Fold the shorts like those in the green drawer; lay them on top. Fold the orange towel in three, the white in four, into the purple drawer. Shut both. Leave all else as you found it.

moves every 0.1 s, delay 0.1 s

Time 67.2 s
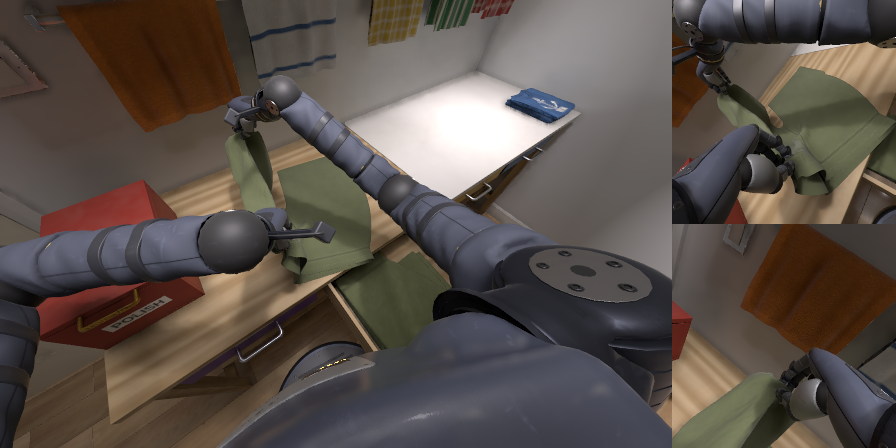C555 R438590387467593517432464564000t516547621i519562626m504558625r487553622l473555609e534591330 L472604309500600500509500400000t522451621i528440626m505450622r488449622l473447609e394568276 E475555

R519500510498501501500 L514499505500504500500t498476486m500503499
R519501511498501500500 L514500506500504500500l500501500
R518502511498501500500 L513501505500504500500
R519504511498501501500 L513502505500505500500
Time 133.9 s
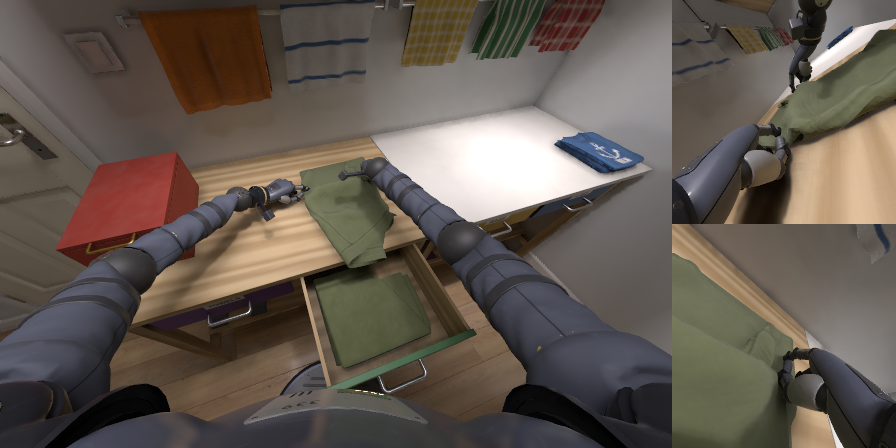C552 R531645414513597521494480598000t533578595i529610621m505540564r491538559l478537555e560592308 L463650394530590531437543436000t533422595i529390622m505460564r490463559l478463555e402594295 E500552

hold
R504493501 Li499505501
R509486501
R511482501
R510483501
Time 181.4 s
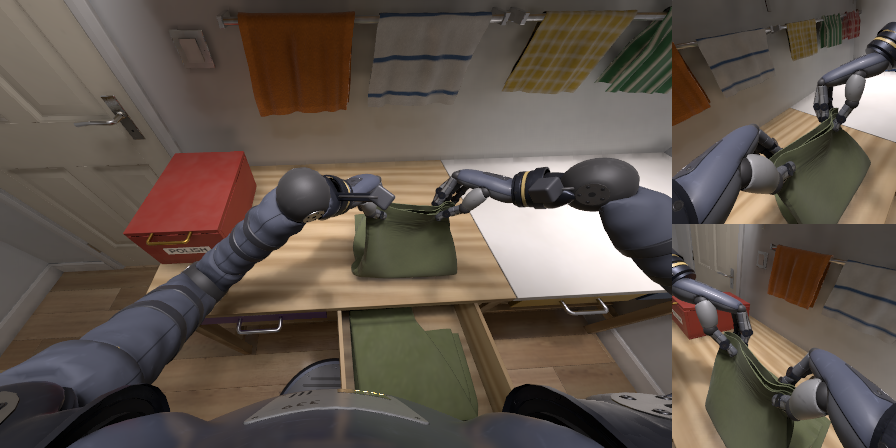C552 R554591329457590500459481589001t516537625i522553627m508552627r487547622l472549610e632577249 L522591327544590502462520410000t522453621i517439626m504446623r487449621l472446609e432607297 E500552

R498509519495500499500 L496508521494499499500e489491505
R498511518495500499500 L496510520495499500500
R499512518496499500500 L497511519496499500500
R499512518496499500500 L497512519496500499500
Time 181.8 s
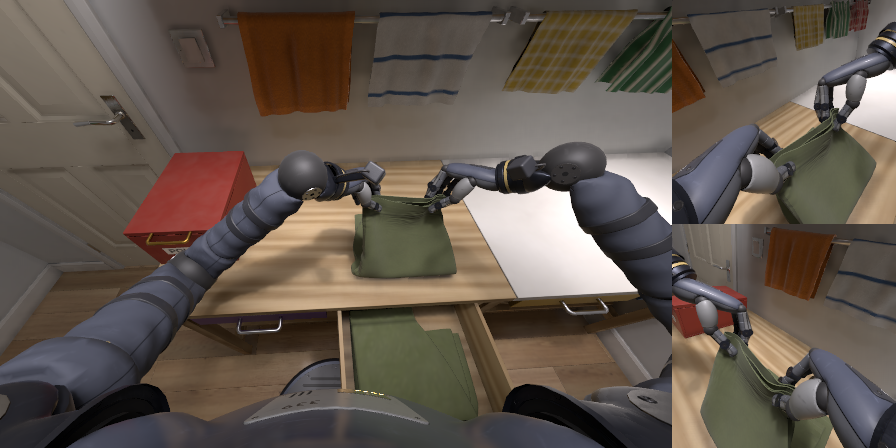C552 R553594337457590491459490591001t516537625i522553627m508552627r487547622l472549610e627584259 L521595336545589493463511408000t522453621i517439626m504446623r487449621l472446609e427603300 E500552

R499513518496500499500 L497513520496500499500
R499513518496500499500 L497512520496499499500
R499513518496500500500 L497512520497499499500
R499513518497500500500 L497513519497499500500
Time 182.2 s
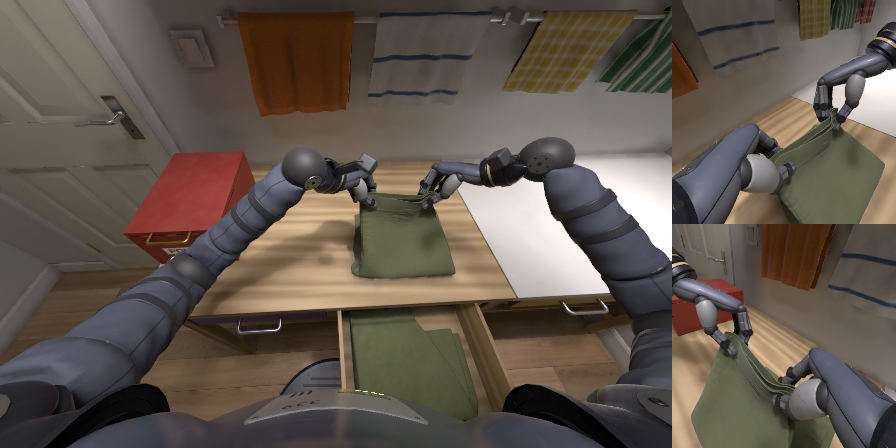C552 R552600345458589485459495591001t516537625i522553627m508552627r487547622l472549610e622588267 L521600343545588487462506408000t522453621i517439626m504446623r487449621l472446609e427603299 E500552

R499514517497499499500 L497513519496499500500
R500514517497499499500 L498513519496499500500
R499514517497500500500 L498514519497499499500
R499514517497500500500 L497514518498499499500
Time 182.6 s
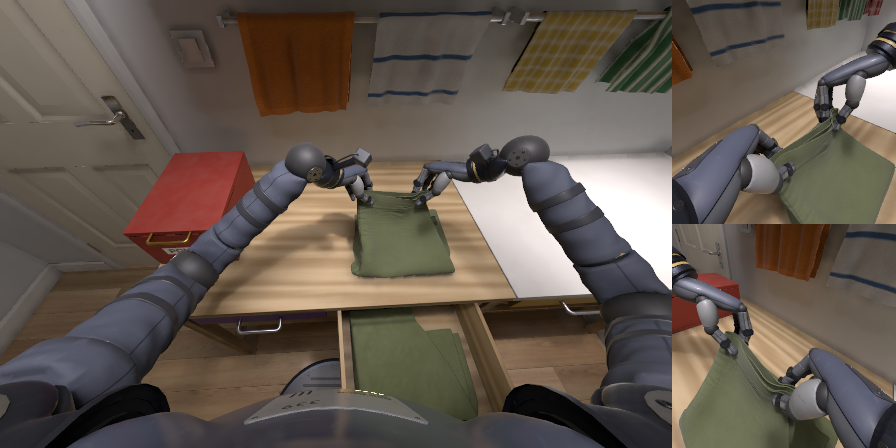C552 R552605352458589481458500591001t516537625i522553627m508552627r487547622l472549610e617590273 L520605351545588482462500407000t522453621i517439626m504446623r487449621l472446609e428603300 E500552

R499515516497499500500 L497515518498499500500
R499515516498499500500 L497515518498499500500
R500516516498500499500 L498516518498500500500
R500516516498500499500 L498516517498500499500
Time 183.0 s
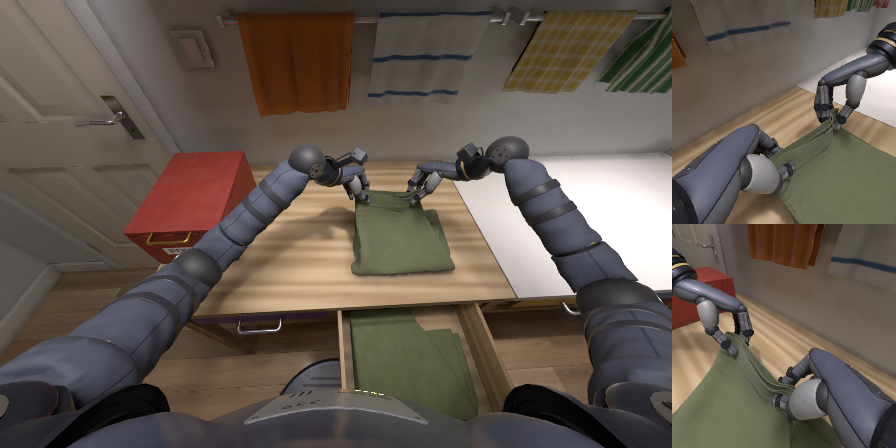C552 R551612359458588477458503591001t516537625i522553627m508552627r487547622l472549610e612592278 L520612358545587479463497407000t522453621i517439626m504446623r487449621l472446609e430603300 E500552

R499516516498500500500 L497516517498499500500
R499516516498500500500 L497516517498499500500
R499515516498500500500 L497515517498499500500
R499515515498499500500 L497515517498499499500
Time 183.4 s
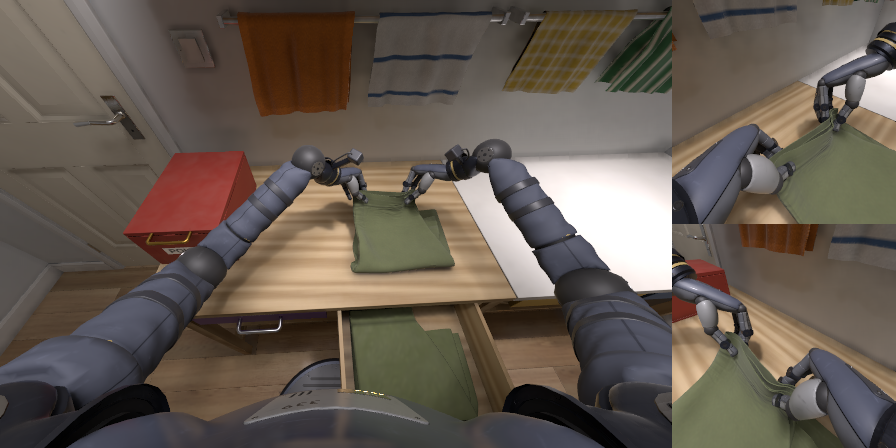C552 R551618366458587474459507591001t516537625i522553627m508552627r487547622l472549610e607594284 L519618364545586476462494408000t522453621i517439626m504446623r487449621l472446609e432602301 E500552

R500515515498499500500 L498515517498499499500
R500514514498500499500 L498514516498499500500
R499513513 L498513514498499500500
R500512512499500500500 L498512513
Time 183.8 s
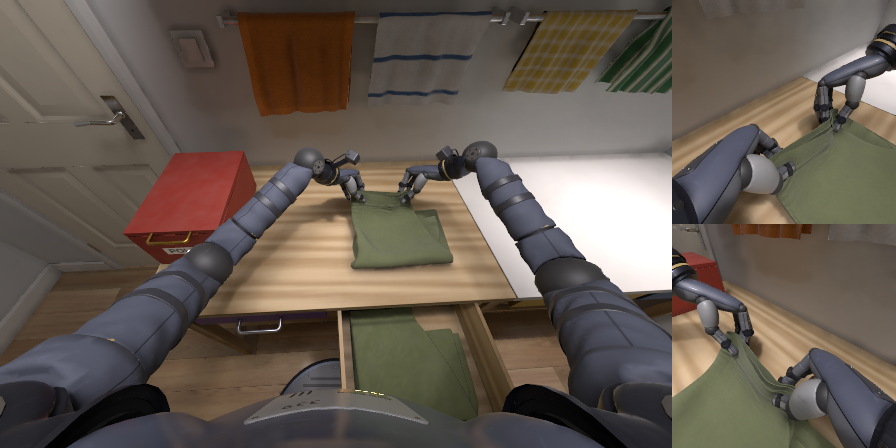C552 R550624371458586471458510590001t516537625i522553627m508552627r487547622l472549610e601594289 L519624370546585474462492408000t522453621i517439626m504446623r487449621l472446609e435601302 E500552

R500511511 L498512512499499500500
R500510510499500500500 L498512511
R500510510499500499500 L498511510499500500500
R500511509 L498510510499500500500
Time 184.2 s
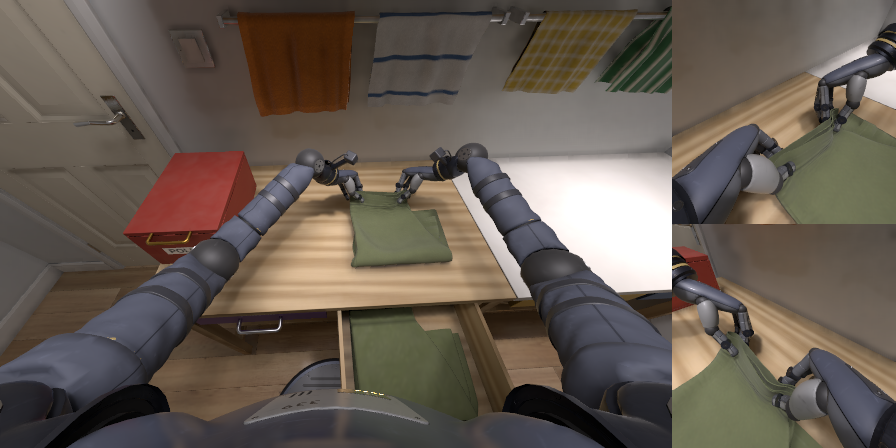C552 R550630377458585470459512590001t516537625i522553627m508552627r487547622l472549610e596594293 L518630375546584472463489408000t522453621i517439626m504446623r487449621l472446609e438600304 E500552

R500510509499500500500 L498510511499499500500
R499509509 L498510510499499500500
L498506507
R500502502
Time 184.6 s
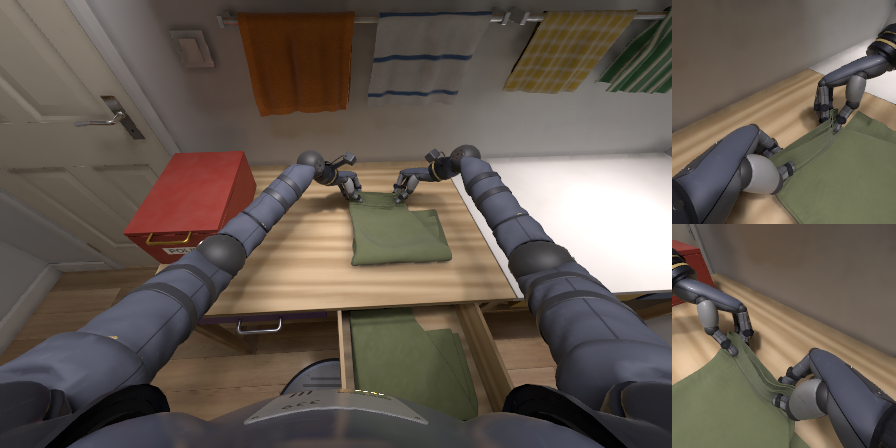C552 R550634381458585468459513590001t516537625i522553627m508552627r487547622l472549610e592593297 L518634379546584470462488408000t522453621i517439626m504446623r487449621l472446609e442598305 E500552

hold
hold
hold
hold
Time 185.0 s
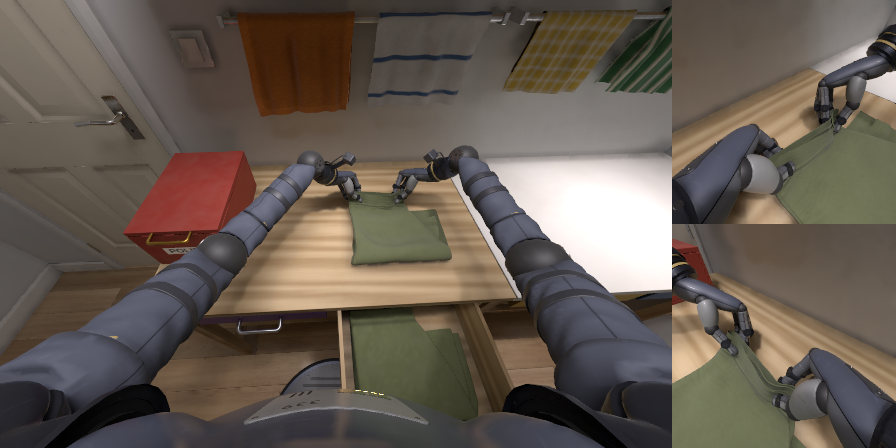C552 R550635381458585468459513590001t516537625i522553627m508552627r487547622l472549610e591593297 L518634380546584470463488408000t522453621i517439626m504446623r487449621l472446609e442597305 E500552

R501502499 L499504500
R501505499 L499507500
R501507500 L499508500
R500508500t504539480 L499507501
R500505500t502531486i497481492m497490494r500502500l500502500 L499505501t496482491i503520493m501503499r500498500l500499500
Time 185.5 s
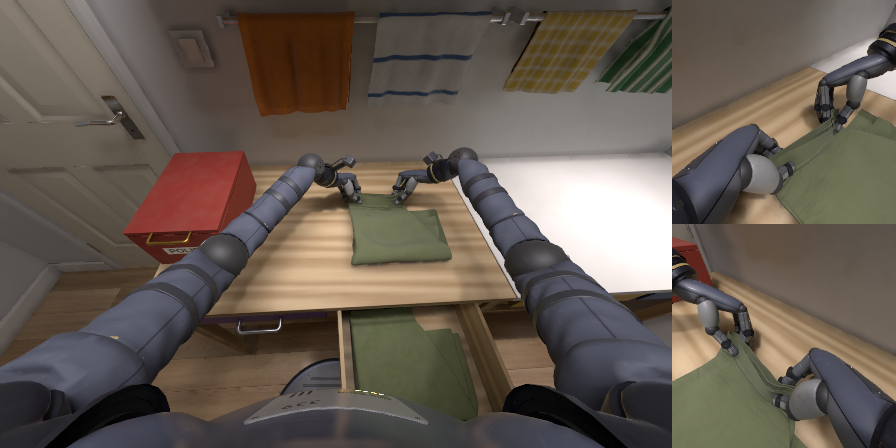C552 R550636381458585468459513590001t516537625i522553627m508552627r487547622l472549610e591593297 L518636380546584470463488408000t522453621i517439626m504446623r487449621l472446609e443598305 E500552

Rt500514495i498494497m496499497r500507500l500507500 L499502501t494498499i503512497m500500501r500496500l500496500
Rt499501499i499503499m498504498r500510501 Lt492509503i503505499m500497502r500494500l500495500
R500500500t499500499i499504499m499505498r500508500l500506500 Lt491511503i502505499m500497502l500495500
Ri500502498l500505500 Lt490510502i501505498m500497501
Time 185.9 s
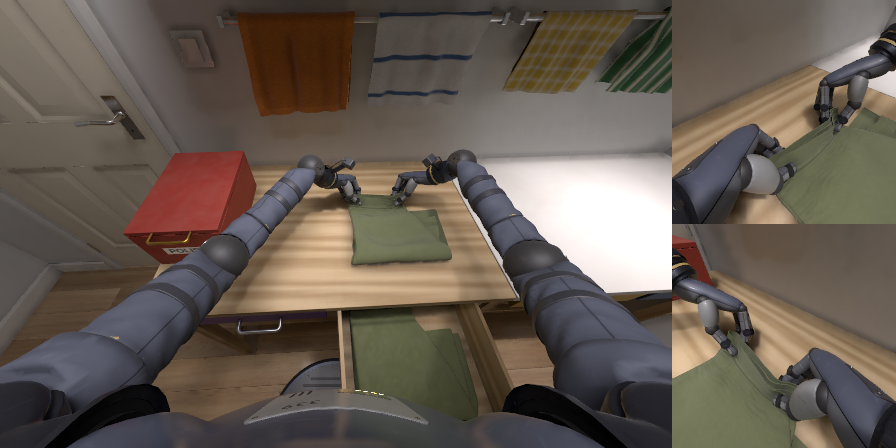C552 R550638381458585468459513590003t516538625i521556627m504555626r487553622l472554610e590594297 L518638380546584470463488408000t522456623i520439627m504445625r487445621l472443609e443598305 E500552

Rt499499499m499502499 Li501505498
Rm499501500 Lt495503500
Rt499497500i499501499m500502501r500503500l500504500 Lt497504500i500500499m500498500r500497500l500498500
L500500500
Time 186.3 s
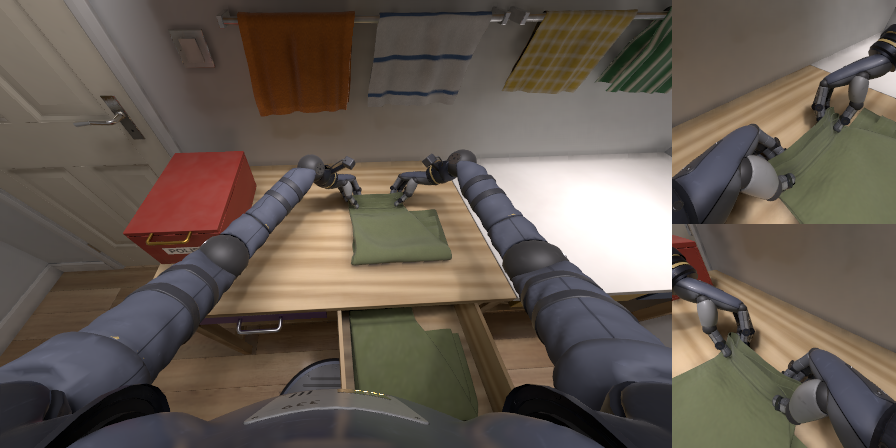C552 R550638381458585468459513590008t515536624i521559625m504558625r487557621l472559610e590594297 L518638380546584470463488408009t513466625i522443625m504442626r487443621l472440609e443598305 E500552

R500500501t499495500i499503499m500504500r500505500l500505500 Lt499504500i500496500m500496500r500496500l500496500
Ri500503499 L500500501t500503499i500496500r500497500l500496500
R500499501t500498500 Lt501502499i500496500
Ri501500501 Lt503499500
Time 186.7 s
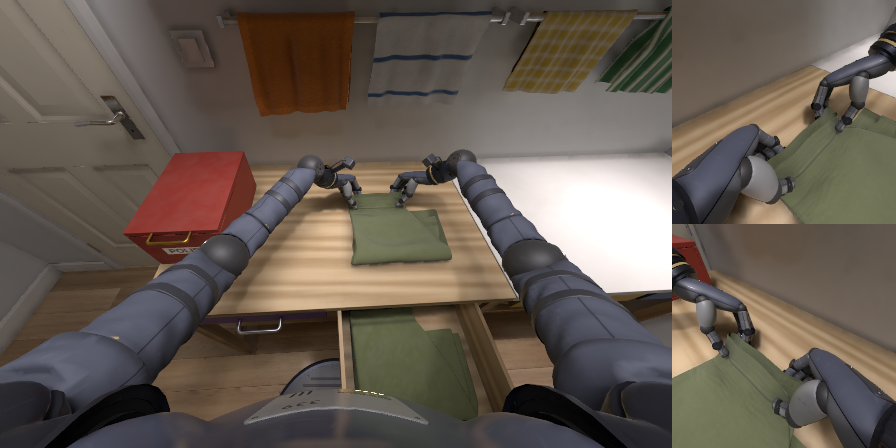C552 R550638382458585468459513590015t515532624i520562624m504562625r487562621l472564610e590593297 L518638381546584470463488408016t512470625i522440625m504439626r487439621l472437609e443598305 E500552

Rt501504500i500502501m500499500r500497500l500497500 L500499500t503498500i500499501
Rt501509498i500499500m500497499 Lt502496499i499500500m500502499r500505500l501506500
Rt502514496i500496499m500496499r500497500l500497500 Lt502492498i499503499m500503499
Rt501510497r500498500l500498500 Lt501492498m500503499r500505500
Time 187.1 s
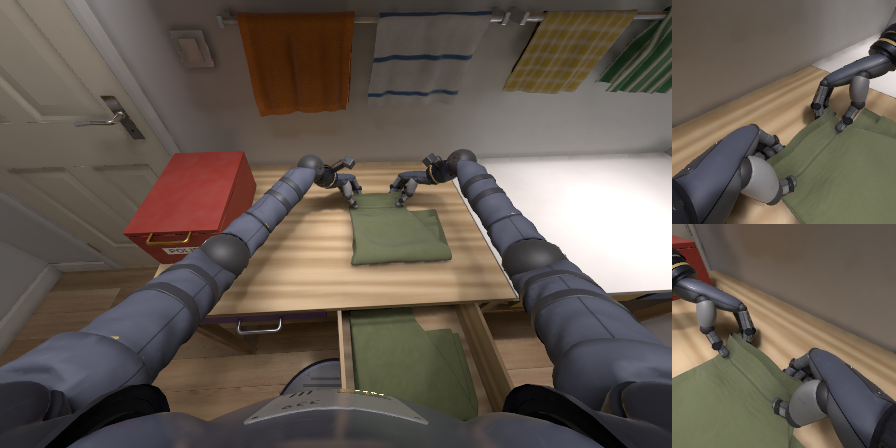C552 R550638382458585468459513590013t515534624i521564625m504561625r487560622l472562610e590593297 L518638381546584470463488408017t515469624i521438625m504438625r487438621l472436609e443598305 E500552

Rt500505499i500497500 Ll500502500
R499500500t500499500i500499500m500501500r500501500l500501500 L500500500t500499500i500500501m500499500r500499500l500499500
R499500501t499493502i500502501m500503501r500504500l500504500 Lt500505501i500498501m500496500r500495500l500495500
Rt499489502i500503501m500505501r500506500l500506500 Lt500508502i500496501m500495501r500492500l500492500
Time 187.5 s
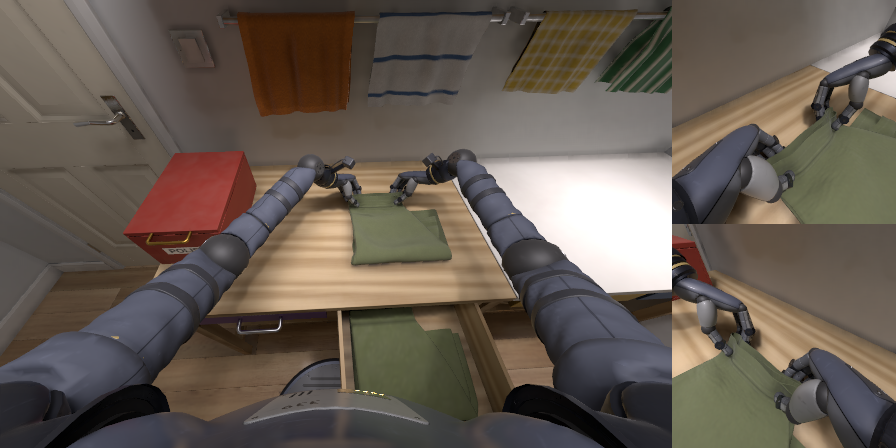C552 R550638382458585468459513590005t516540622i521561625m504559624r487559622l472561610e590593297 L518638381546584470463488408008t516463623i521439624m504441625r487443621l473441609e443598305 E500552

Rt499490502
hold
Lm500499500
hold
